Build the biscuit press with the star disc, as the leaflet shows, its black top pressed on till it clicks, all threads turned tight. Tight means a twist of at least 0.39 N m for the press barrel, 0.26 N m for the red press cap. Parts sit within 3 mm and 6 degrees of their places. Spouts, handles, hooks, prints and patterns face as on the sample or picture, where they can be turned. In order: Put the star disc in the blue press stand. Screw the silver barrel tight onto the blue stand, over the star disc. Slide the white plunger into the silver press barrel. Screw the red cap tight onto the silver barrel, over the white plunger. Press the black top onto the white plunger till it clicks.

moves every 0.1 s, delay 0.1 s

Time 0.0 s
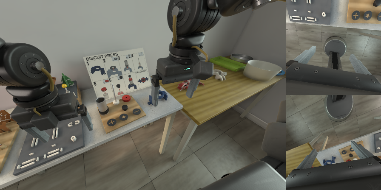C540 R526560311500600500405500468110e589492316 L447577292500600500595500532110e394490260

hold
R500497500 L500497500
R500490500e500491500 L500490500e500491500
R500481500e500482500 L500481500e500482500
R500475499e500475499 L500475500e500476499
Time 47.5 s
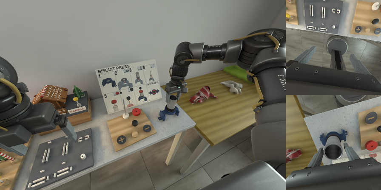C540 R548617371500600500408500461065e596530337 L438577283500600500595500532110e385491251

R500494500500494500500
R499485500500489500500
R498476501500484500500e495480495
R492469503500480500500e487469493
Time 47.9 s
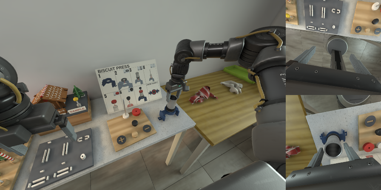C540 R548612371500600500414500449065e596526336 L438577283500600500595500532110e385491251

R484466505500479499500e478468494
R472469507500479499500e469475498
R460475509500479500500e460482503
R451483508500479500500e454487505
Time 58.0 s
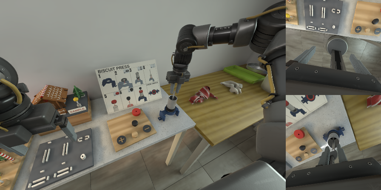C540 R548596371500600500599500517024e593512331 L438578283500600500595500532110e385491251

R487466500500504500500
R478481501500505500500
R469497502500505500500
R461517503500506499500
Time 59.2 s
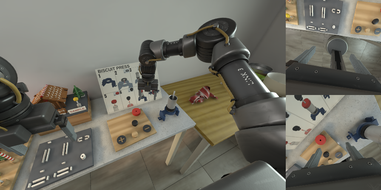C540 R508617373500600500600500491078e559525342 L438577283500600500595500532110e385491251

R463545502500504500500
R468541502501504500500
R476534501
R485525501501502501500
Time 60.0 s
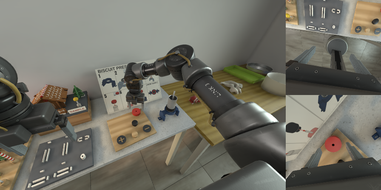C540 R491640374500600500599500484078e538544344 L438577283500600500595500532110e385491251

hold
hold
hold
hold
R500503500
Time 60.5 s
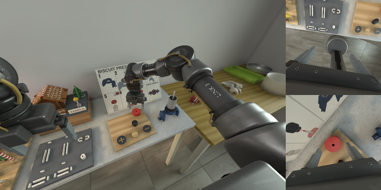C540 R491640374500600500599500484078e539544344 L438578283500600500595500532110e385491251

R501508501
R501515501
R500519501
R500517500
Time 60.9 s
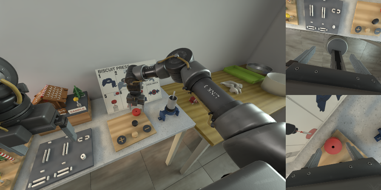C540 R491645375500600500599500484078e538548344 L438578283500600500595500532110e385491251

R500512500
hold
R500502499
hold
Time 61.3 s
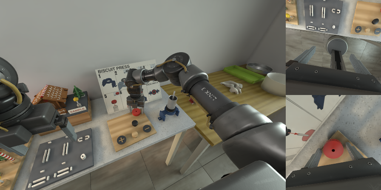C540 R491649375500600500599500484078e537550344 L438578283500600500595500532110e385491251

R500500500500500500477
hold
hold
hold
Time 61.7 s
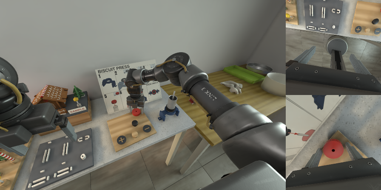C540 R491649375500600500599500484068e537550344 L438578283500600500595500532110e385491251

hold
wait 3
R501496500500496500500
R501490500500491500500
R504480500500486500500
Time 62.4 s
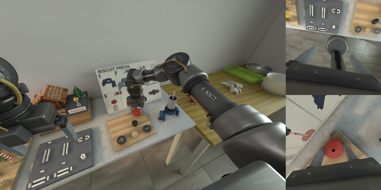C540 R491648375500600500599500486059e538550344 L438578283500600500595500532110e385491251

R509472499500482500500
R518463498500480500500
R527457498500479500500e531467500
R534455498500479500500e537467499
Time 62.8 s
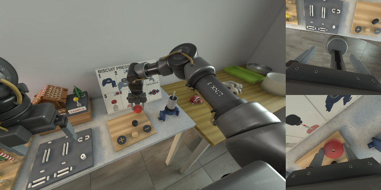C540 R495638374500600500600500509059e542541344 L439578283500600500595500532110e385491251

R538457497499479499500
R539457497499479499500
R539458498499479500500
R541459498500479500500
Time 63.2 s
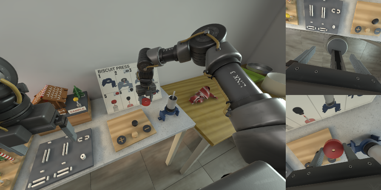C540 R511618373500600500591500541059e562523341 L438578283500600500595500532110e385491251

R543460497500480500500e540476488
R544461497500480499500e540479486
R543463497499479499500e536479484
R542466497499479499500e533478482
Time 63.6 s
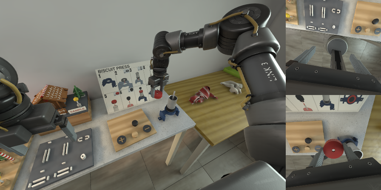C540 R526604373500600501578500563059e574516337 L438577283500600500595500532110e385491251

R540470497500479500500e531480481
R536480498500479500500
R530492498500480500500
R521506499500480499500
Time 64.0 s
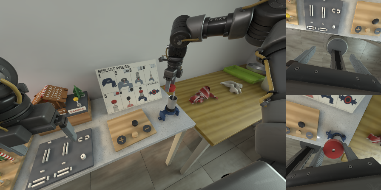C540 R542592372500600500556500583059e587508330 L438577283500600500595500532110e385491251

R512517500500480499500
R504518500499483500500
R500514500500488500500
R499507500500493500500e502507503
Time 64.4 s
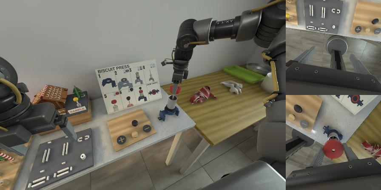C540 R548597371500600500532500595059e591510330 L438577283500600500595500532110e385491251

hold
hold
hold
hold
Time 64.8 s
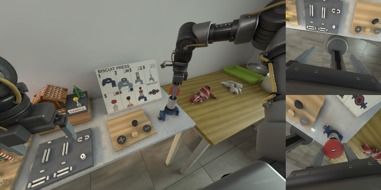C540 R548598371500600500526500597059e592512331 L438577283500600500595500532110e385491251

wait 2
R501501499
R501503499
R500505500
R500505500
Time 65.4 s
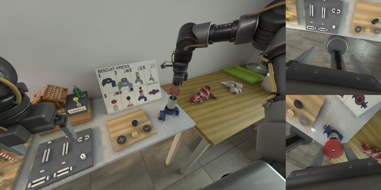C540 R548599371500600500526500597059e592512331 L438577283500600500595500532110e385491251

R500505500
R500505500
R500505500
R500505500
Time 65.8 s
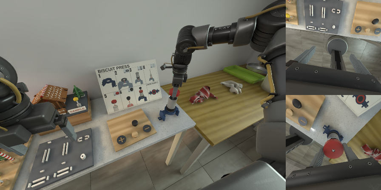C540 R548601371500600500526500596059e592513331 L438577283500600500595500532110e385491251

R500505500
R500505500
R500505500
R500505500
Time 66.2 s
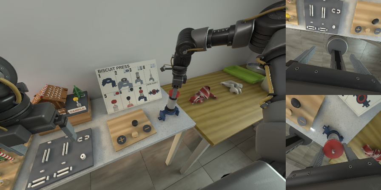C540 R548604371500600500526500596059e592514332 L438577283500600500595500532110e385491251

R500505500e503507503
R500505500e504510504
R500506500e505509503
R500506500
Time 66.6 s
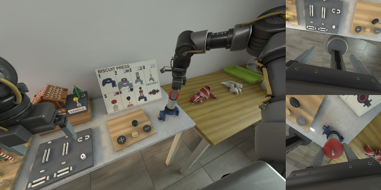C540 R548606371500600500526500597059e593517333 L438577283500600500595500532110e385491251

R500505499
R500505499
R500505500
R500505500
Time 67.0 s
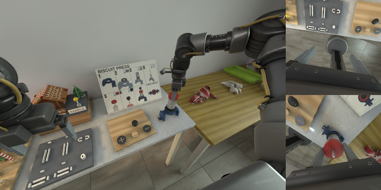C540 R548608371500600500526500597059e594519334 L438577283500600500595500532110e385491251

R500505500
R500505500
R500505500
R500500500
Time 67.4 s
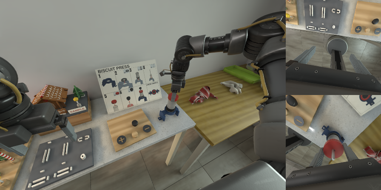C540 R548610371500600500526500597060e593521335 L438577283500600500595500532110e385491251

hold
hold
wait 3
R500500500500503500500
R500500500501516500500
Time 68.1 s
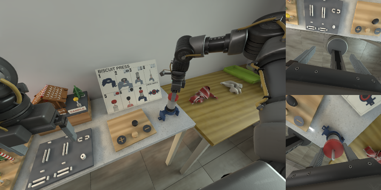C540 R548610371500600500526500597059e594521335 L438577283500600500595500532110e385491251

R500500500501531500500
R500500500501546500500
R500500500501555500500
R500500500501559500500e502506502
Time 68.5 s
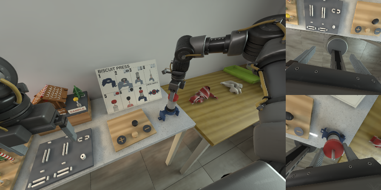C540 R548610371500600500568500574059e595523335 L438577283500600500595500532110e385491251

R500500499501559500500
R500500499500560500500e500500500
R499500499500559500500e498498500
R499500499500560500500
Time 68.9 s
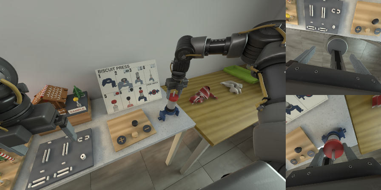C540 R548610371500600500599500511059e595525335 L438578283500600500595500532110e385491251

R499500499500560500500e500503501
R499500499500559500500e498498500
R498500499500559500500
R498500499500559500500e500503501
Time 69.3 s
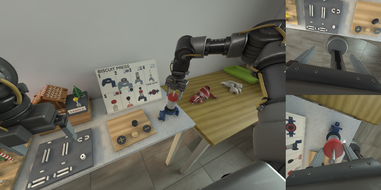C540 R548611371500600500568500427059e595525336 L438578283500600500595500532110e385491251

R498500499500560501500e498499500
R498500500500560501500
R498500500500559501500e500502501
R498500500500560501500e500500500
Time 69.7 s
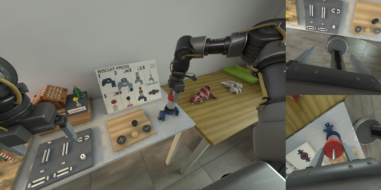C540 R548610371501600500502500400059e595525336 L438577283500600500595500532110e385491251

R498500501501560500500e499497499
R498500501501560500500
R498500501501560500500e502504501
R498500501501560500500e499498500
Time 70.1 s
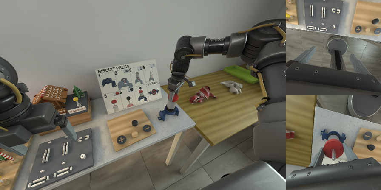C540 R548610371500600500428500430059e595525336 L438577283500600500595500532110e385491251

R498500502501556500512
R498500502501537500500e499499500
R499500502501514500500
R500500501500489500500
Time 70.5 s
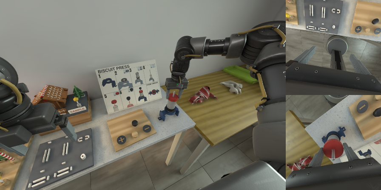C540 R548611371500600500400500498071e595525336 L438578283500600500595500532110e385491251

R500500500500470500500
R500499499500454500500
R501499499500445500500e497491497
R501500500500441500500
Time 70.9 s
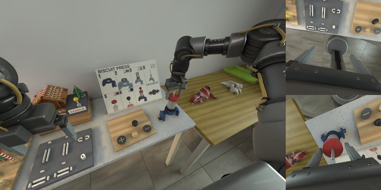C540 R548611371500600500407500463071e595524336 L438578283500600500595500532110e385491251

R500500500500440500500
R500500500500441500500e496492498
R500499500500441500500e499497499
R500499500500440500500
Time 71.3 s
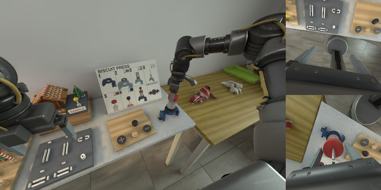C540 R548611371500600500463500407071e594521335 L438577283500600500595500532110e385491251

R500500500500440500500
R501500500500440500500e501500500
R500500500500440500500
R500500500500440500500
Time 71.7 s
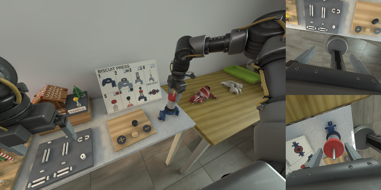C540 R548610371500600500544500410071e593520334 L438577283500600500595500532110e385491251

R500500500500441500500e501503501
R500500499500441500500
R500500500500441500500
R500500500500440500500e500500500
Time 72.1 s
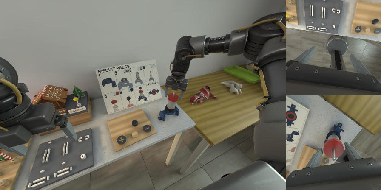C540 R548611371500600500596500472071e594521335 L439578283500600500595500532110e385491251

R500500500500440500500
R500500500500440500500
R500499500500440500500e501501500
R500500499500440500500
